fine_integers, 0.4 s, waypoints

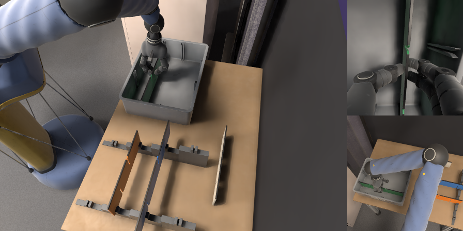R 628 -295 89, -7 5 -100, -76 65 9, 2, tips 0 -12 175, 15 12 177, -15 13 177. Base. Camera 362 -1062 928, 23 50 -83, 89 -45 -2
62832,-29495,8862,12978,-28127,-1164,243,0,-1243,17480,1517,1249,17683,-1517,1251,17661,0,0,0

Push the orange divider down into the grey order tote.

62497,-29896,17161,12979,-28127,-1162,3346,0,-3004,17661,1517,2825,17743,-1517,2804,17782,-10,-7,0
